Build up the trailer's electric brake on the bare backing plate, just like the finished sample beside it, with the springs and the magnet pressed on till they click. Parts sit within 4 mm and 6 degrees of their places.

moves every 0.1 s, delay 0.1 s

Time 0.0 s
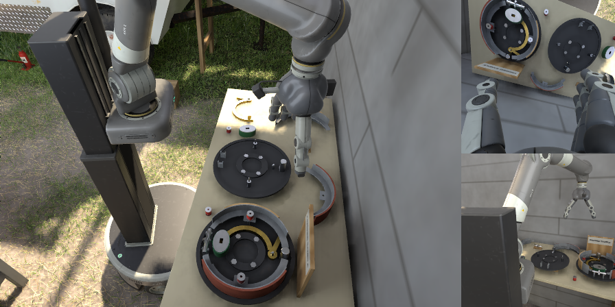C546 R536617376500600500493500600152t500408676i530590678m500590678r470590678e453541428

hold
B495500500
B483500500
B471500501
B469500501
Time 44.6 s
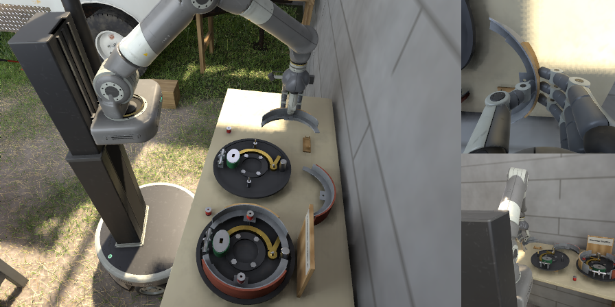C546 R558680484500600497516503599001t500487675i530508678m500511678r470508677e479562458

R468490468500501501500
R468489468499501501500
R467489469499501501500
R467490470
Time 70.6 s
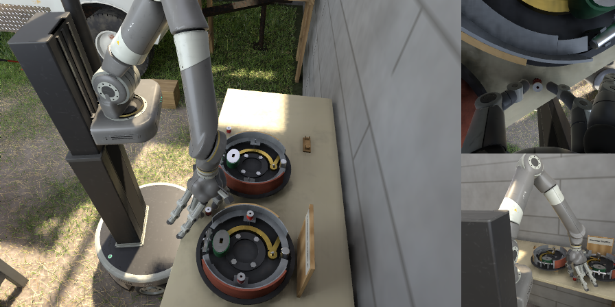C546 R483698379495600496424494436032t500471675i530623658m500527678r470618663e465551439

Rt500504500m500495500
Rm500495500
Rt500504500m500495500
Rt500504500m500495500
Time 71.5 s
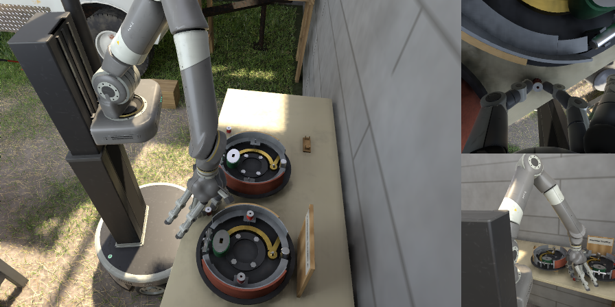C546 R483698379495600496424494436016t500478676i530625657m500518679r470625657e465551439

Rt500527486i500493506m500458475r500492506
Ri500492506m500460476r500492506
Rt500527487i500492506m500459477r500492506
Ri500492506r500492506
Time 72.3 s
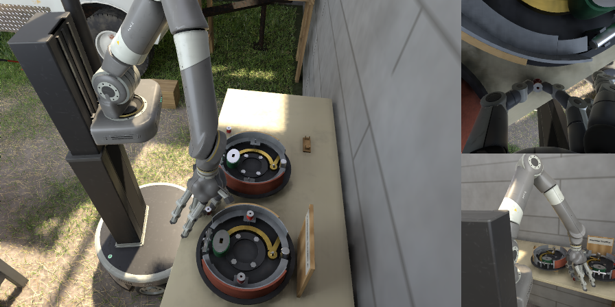C546 R483698379495600496424494436012t500480675i530607670m500516677r470607670e465551439

R501470502500494500500i500492504r500492504
R503461505500488500500i500493503r500492504
R507459512500480501500
R511463518500473501500i500496502r500496502
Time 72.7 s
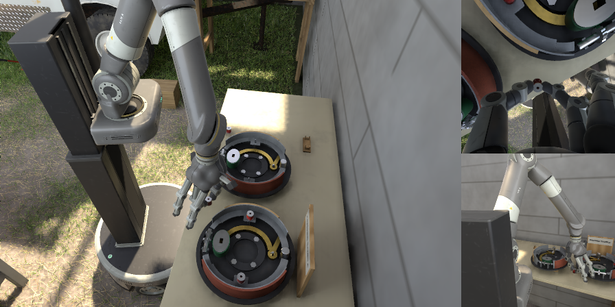C546 R484683381497600495433494426012t500480675i530597675m500516677r470598675e456544444

R516471525501469501500
R520479532501468501500
R523488536500469500500
R524495537500469500500
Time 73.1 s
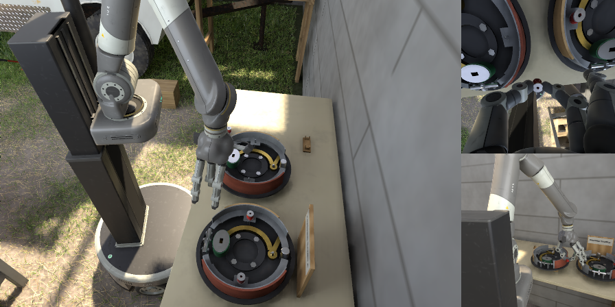C546 R491672393499600494474493404012t500480675i530594676m500516677r470595676e442537450

R524499538501469501500
R524500538501469501500
R524500538501469500500
R523500538500469499500
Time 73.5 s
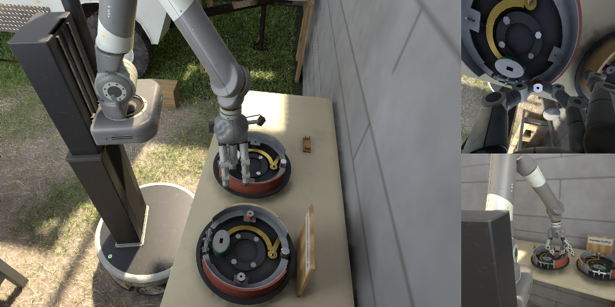C546 R502671410501600494522494403012t500480675i530594677m500516677r470595676e439536453

R524500537500470499500
R524500537501470500500
R524501537501469500500
R523502537501469500500
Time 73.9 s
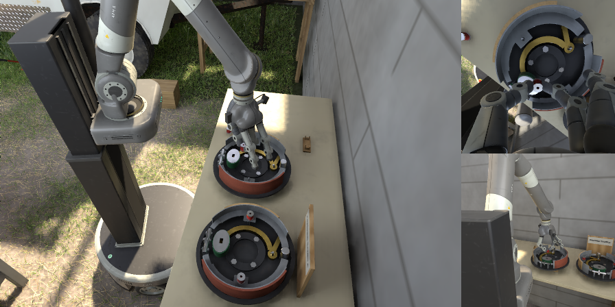C546 R512671427504600495565494424012t500480675i530594677m500516677r470595676e440537455

R522504535501472500500
R520506532500474500500
R515507523500480500500
R508508513501487499500
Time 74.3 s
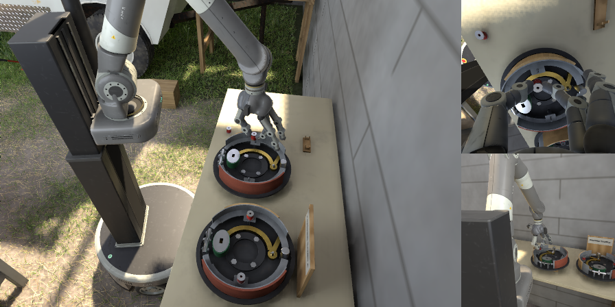C546 R522674442505600496591494458012t500480675i530594677m500516677r470595676e445539458

R504505505501493499500
hold
hold
hold
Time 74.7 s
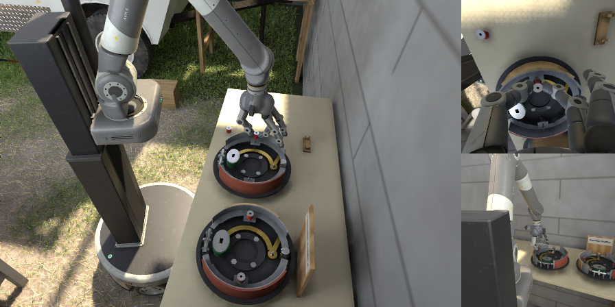C546 R523675444506600498594494467012t500480675i530594677m500516677r470595676e447540459

R499500500
R499501500
R500503501501500499500
R500505500
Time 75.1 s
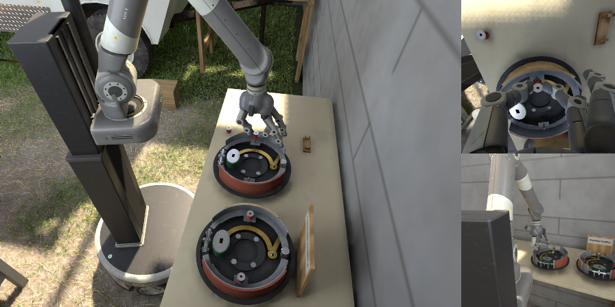C546 R523676444506600498594494466012t500480675i530594677m500516677r470595676e447540458

R500505499500500500500
R500505500
R500505500
R499506500
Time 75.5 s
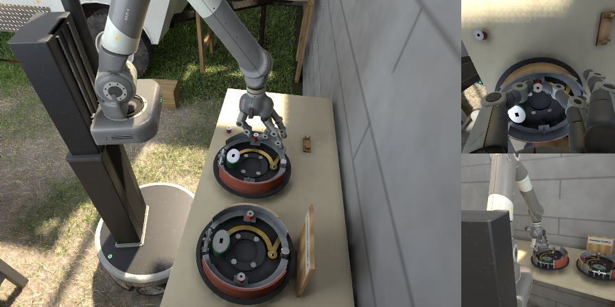C546 R523678444506600498594494466012t500480675i530594677m500516677r470595676e449540458

R500506500
R500505500
R500503500
hold
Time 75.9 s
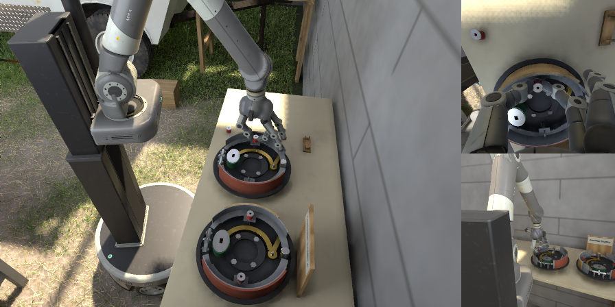C546 R523680444506600498594494466012t500480675i530594677m500516677r470595676e450541459

hold
R500503500
R500506500
R500507500
R500508500
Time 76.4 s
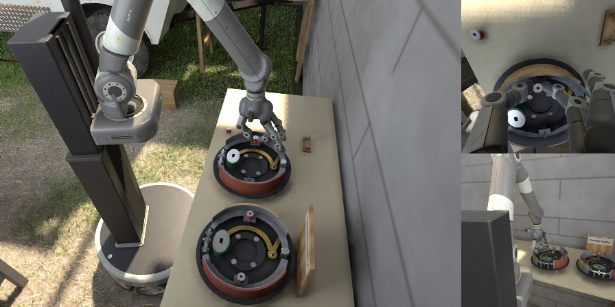C546 R523681444506600498594493466012t500480675i530594677m500516677r470595676e451541459

R500509500
hold
R500508500
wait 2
R500504500t500513495m500478491
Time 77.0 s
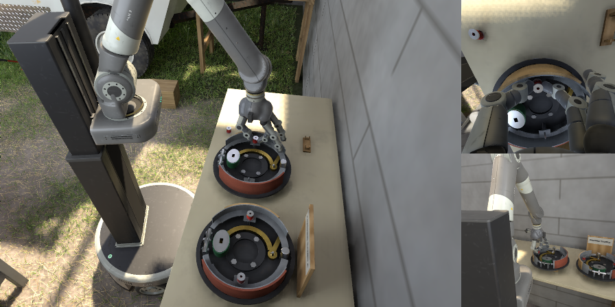C546 R523682444507600498594493466012t500481674i530594677m500516677r470595676e452541458

R500499500t500499500m500499500
R500499500t500499500m500501500
Rt500498500m500502500
Rt500497500m500503500
Rt500494500i500509496m500507500r500508496
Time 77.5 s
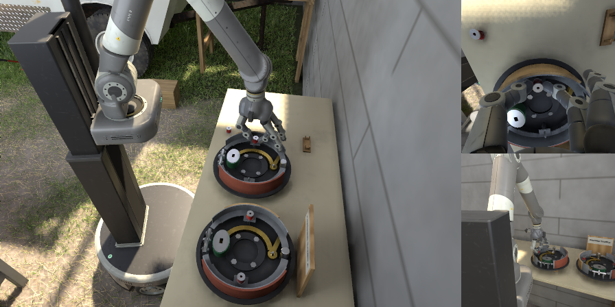C546 R523681444506600498594494466017t500478675i530594677m500518678r470595676e451541458

Rt500492501i500519490m500507500r500519490
Rt500495501i500519489r500520488
R500498500i500515490m500503500r500509494
R500492501i500511491m500502500r500512490
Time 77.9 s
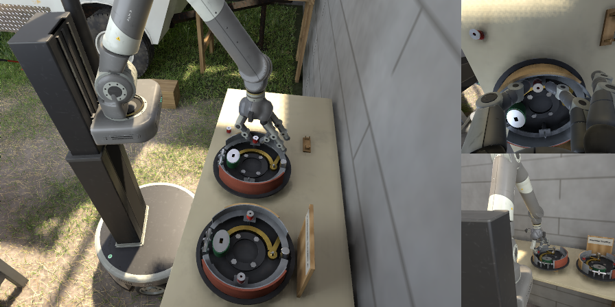C546 R523681444506600498594494466030t500472675i530610669m500525678r470612668e451541458

R499483502i500510491r500513489
R494474507500499500500i500508493
R489471514500498500500r500508493
R482483524499497501500r500503497
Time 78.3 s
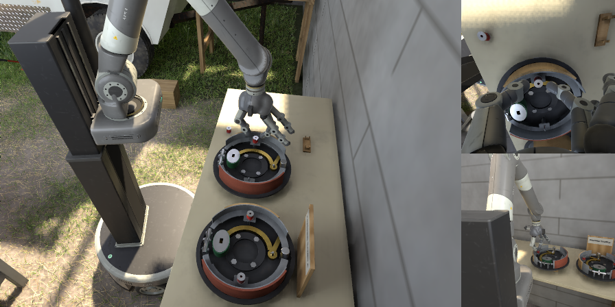C546 R522674446507600499594493467032t500471676i530622659m500527678r470619662e445539458

R477499532499497501500r500503497
R475512535500497501500
R475520533r500503497
R476524532500498500500r500506495
